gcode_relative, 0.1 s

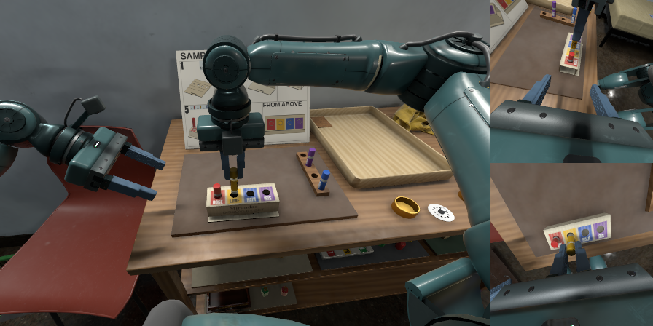R 417 -101 121, 0 -1 -100, -22 -98 1, 15. L 444 53 125, -17 -78 -60, -98 20 2, 75. Base. Head -18 40. Camera 110 -26 409, 73 -24 -64, -31 -95 0

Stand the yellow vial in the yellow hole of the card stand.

T1 G91 G1 X0.0 Y0.0 Z0.0 A0.0 B0.0 C0.0 S10.4
